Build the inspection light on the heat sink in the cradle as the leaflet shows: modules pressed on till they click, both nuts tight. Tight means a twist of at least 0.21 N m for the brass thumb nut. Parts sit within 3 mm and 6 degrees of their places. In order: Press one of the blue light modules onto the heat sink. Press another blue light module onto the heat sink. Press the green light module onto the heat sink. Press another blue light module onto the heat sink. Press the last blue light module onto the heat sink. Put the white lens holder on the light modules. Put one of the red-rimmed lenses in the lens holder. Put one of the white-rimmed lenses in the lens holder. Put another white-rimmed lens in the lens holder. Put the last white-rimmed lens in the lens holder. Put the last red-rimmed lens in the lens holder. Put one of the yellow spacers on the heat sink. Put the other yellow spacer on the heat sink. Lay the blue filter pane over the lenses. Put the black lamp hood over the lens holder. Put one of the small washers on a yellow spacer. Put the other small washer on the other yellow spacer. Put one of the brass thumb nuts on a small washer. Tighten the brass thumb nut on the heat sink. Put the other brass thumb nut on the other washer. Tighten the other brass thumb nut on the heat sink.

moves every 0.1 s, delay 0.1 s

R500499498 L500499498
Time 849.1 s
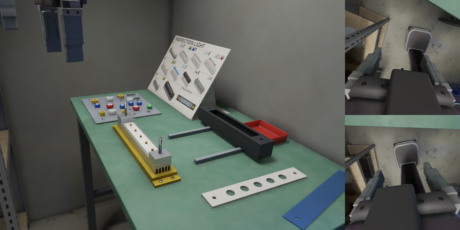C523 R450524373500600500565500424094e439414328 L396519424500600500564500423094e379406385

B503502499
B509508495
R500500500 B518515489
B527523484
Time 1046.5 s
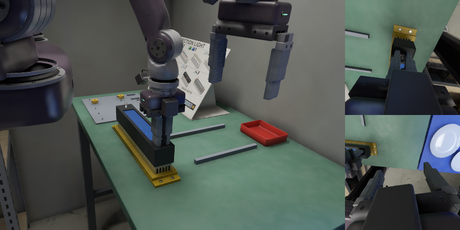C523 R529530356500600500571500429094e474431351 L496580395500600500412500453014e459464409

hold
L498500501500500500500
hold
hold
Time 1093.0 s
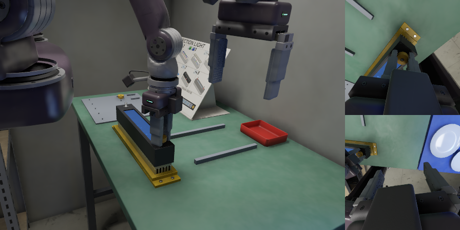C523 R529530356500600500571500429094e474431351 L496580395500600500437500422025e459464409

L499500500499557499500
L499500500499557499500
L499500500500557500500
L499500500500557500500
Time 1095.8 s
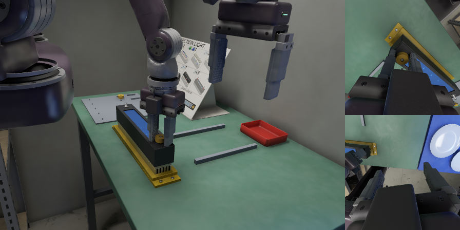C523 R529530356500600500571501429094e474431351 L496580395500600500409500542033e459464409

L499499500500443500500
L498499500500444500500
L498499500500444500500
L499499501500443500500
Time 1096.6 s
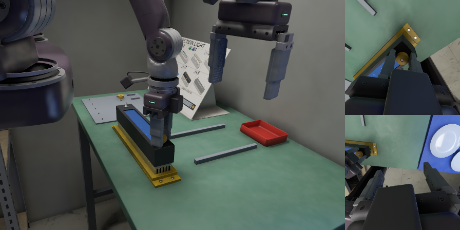C523 R529530356500600500571501429094e474431351 L496580395500600500465500406033e459464409

L499499501499443500500
L499499501499443500500
L499499501500443500500
L499499500500443500500
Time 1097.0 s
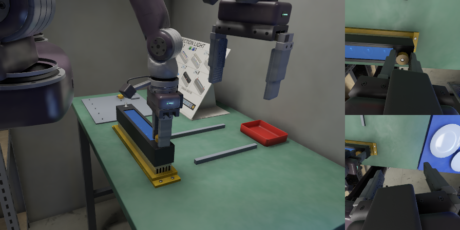C523 R529530356500600500571501429094e474431351 L496580395500600500545500411033e459464409

L498499500500443500500
L498499500500443500500
L499499500500444500500
L499499500500444500500
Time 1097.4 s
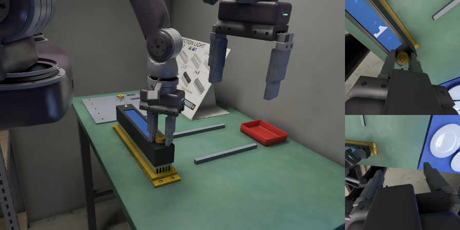C523 R529530356500600500571501429094e474431351 L496580395500600500593500462033e459464409

L499499501500443500500
L499499501500443500500
L499499500500443500500
L498499500500447500500
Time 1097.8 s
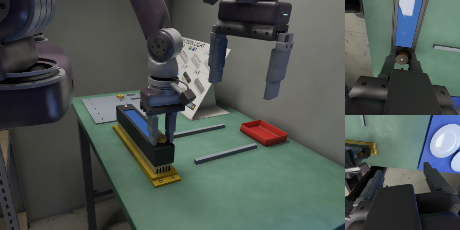C523 R529530356500600500571501429094e474431351 L496580395500600500586500551033e459464409

L498499500501466500500
L499499500501487500500
hold
L499499501500500500467
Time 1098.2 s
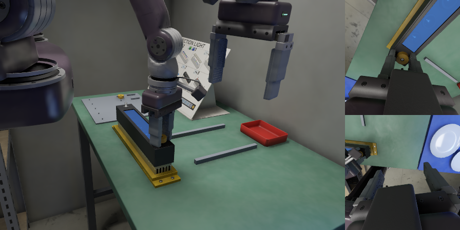C523 R529530356500600500571501429094e474431351 L496580395500600500558500581033e459464409

hold
hold
hold
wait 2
L498499501499522499500
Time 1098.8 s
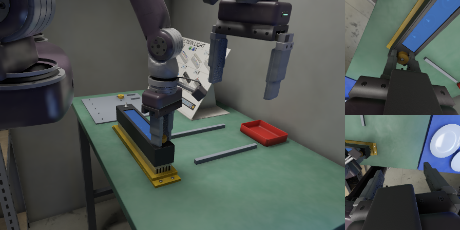C523 R529530356500600500571501429094e474431351 L496580395500600500558500581027e459464409

L498499501499543499500
L498499501500553500500
L498499501500554500500
L498499501500554500500
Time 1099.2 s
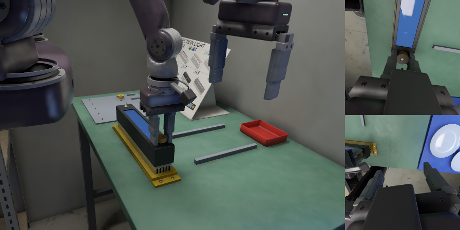C523 R529530356500600500571501429094e474431351 L496580395500600500594500535027e459463409

L499499501500553500500
L499499501500554500500
L499499501500554500500
L499499501500554500500
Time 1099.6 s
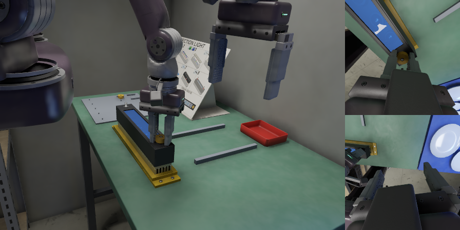C523 R529530356500600500571500429094e474431351 L496580395500600500592500460027e459464409

L499499501500553500500
L499499501500553500500
L499499501500554500500
L499499501500554499500
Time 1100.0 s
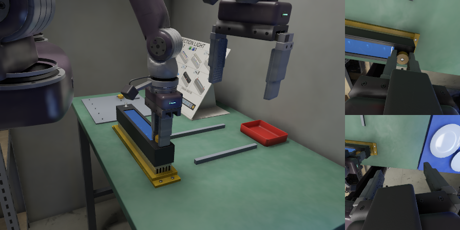C523 R529530356500600500571501429094e474431351 L495580395500600500538500407027e459464409

L499499501500554499500
L499499500500553500500
L499499500500553500500
L499499500500554500500
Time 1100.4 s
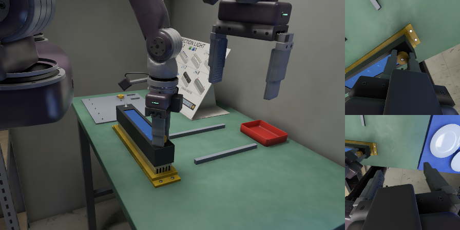C523 R529530356500600500571500429094e474431351 L495580395500600500462500407027e459464409

L499499500499554500500
L499499500499553500500
L499499500500553500500
L499499500500554500500
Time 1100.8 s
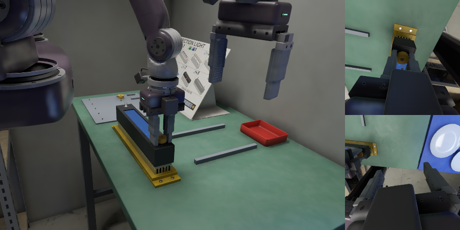C523 R529530356500600500571501429094e474431351 L496580395500600500408500460027e459464409

L499499500500554500500
L499499501499554500500
L499499501499554500500
L499499501500554499500
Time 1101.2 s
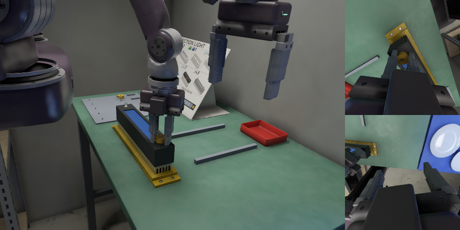C523 R529530356500600500571500429094e474431351 L496580395499600500406499535025e459464409

L499499500500552499500
L499499500500535500500
hold
hold
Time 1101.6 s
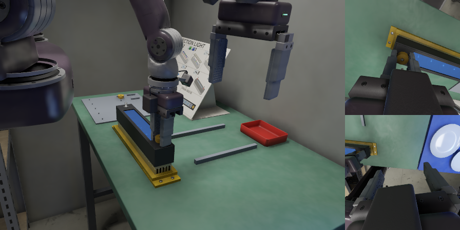C523 R529530356500600500571500429094e474431351 L496580395499600500440499580027e459464409

L499500500500501499500
hold
hold
L499499500499514500500
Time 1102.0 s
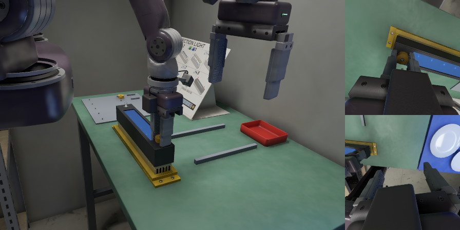C523 R529530356500600500571500429094e474431351 L496580395500600500441500581027e459464409

L499499500499528500500
L499499500500534500500
L499499500500531499500
L498499500500521499500
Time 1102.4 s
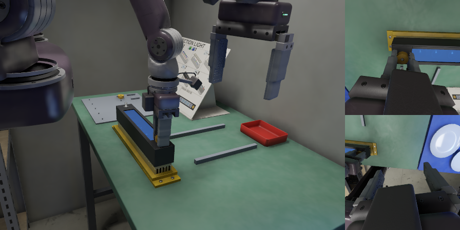C523 R529530356500600500571501429094e474431351 L496580395499600500473500596026e459464409

hold
hold
hold
L499499500500502500514
hold
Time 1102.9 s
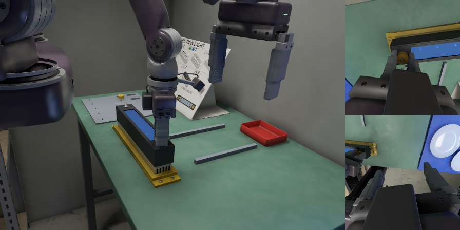C523 R529530356500600500571501429094e474431351 L496580395500600500485500599026e459464409

hold
L498500501
hold
hold
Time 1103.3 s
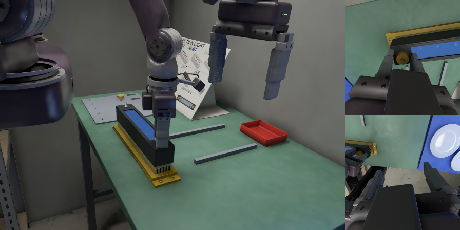C523 R529530356500600500571501429094e474431351 L496580395500600500486500599040e459464409

hold
L499491500500499500500
L498483502500498500500
L495481510500495500500
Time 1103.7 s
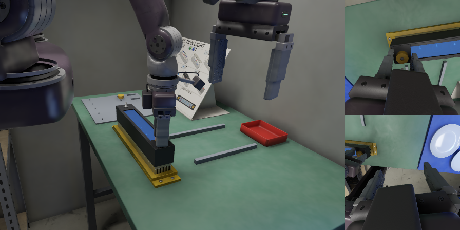C523 R529530356500600500571501429094e474431351 L496578395500600500485500599040e458463409

L491485520500491500500
L487490531500486500500
L485495539500482500500
L484499542500481500500
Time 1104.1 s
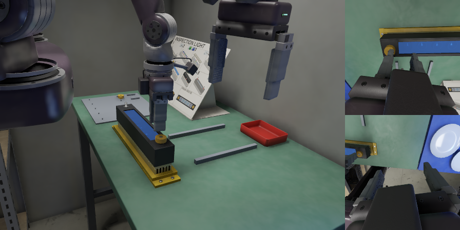C523 R529530356500600501571501429094e474431351 L492572405501600500470500596040e455456414

L483500543500481500500
L482500543501480501500
L483500543501480501500
L483500543501480500500
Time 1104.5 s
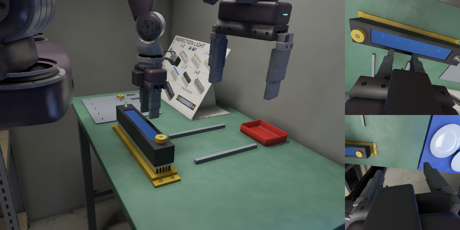C523 R529530356500600501571501429094e474431351 L486572422500600500445500583040e453453425

L483500544501480500500
L482499544501480500500
L483499544501480500500
L483500543501481501500
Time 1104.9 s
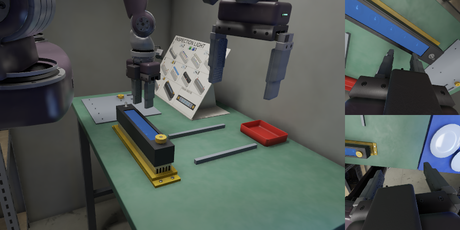C523 R529530356500600501571501429094e474431351 L479572440500600499423501564040e451451436

L483500543501481501500
L483500543501480500500
L483499544501480500500
L483500544501480500500
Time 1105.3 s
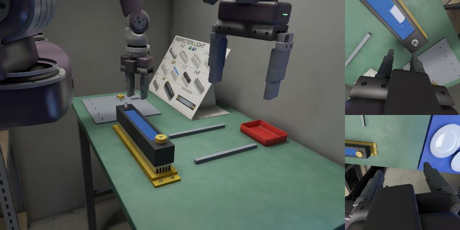C523 R529530356500600501571501429094e474431351 L474572456500600499410500544040e447450448

L483500543501480500500
L483500543501480501500
L483499543501480501500
L483499543501480500500
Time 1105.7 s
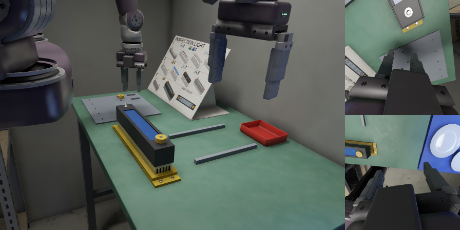C523 R529530356500600500571501429094e474431351 L466572476500600499401500513040e443450459

L483499544501480500500
L483499544501480501500
L483499543501481501500
L483500543501481500500
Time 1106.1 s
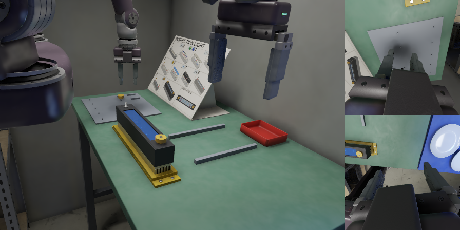C523 R529530356500600500571500429094e474431351 L460572493500600499401500484040e438452470

L483500543501480500500
L484502543501480500500
L484504542501480501500
L484509542501480501500
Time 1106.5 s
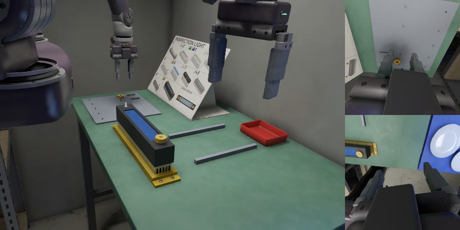C523 R529530356500600500571500429094e474431351 L453573511500600499410500457040e433455479

L485514541501480500500
L486522535501481500500
L488528529501481500500
L492531520501483500500
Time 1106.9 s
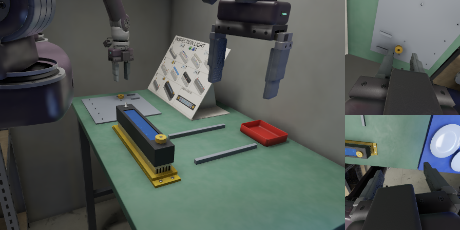C523 R529530356500600500571500429094e474431351 L447581526500600499425499434040e429464490

L496530512501486500500
L498523504501490500500
L499514501501494500500
L500506500501497500500
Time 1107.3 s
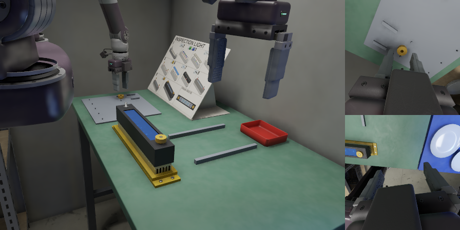C523 R529530356500600500571500429094e474431351 L446592531500600499439499421040e429475496

hold
hold
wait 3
L500499498
hold
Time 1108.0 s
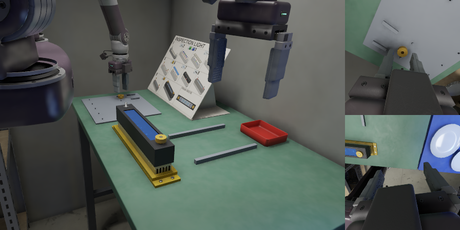C523 R529530356500600500571500429094e474431351 L446593531500600500440500420040e430476496

hold
hold
L498504500
L497510501
L498515501
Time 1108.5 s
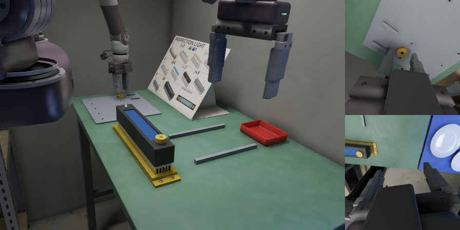C523 R529530356500600500571500429094e474431351 L446593531500600500440500420040e430477496

L499516500
L499513499
L499509499
hold
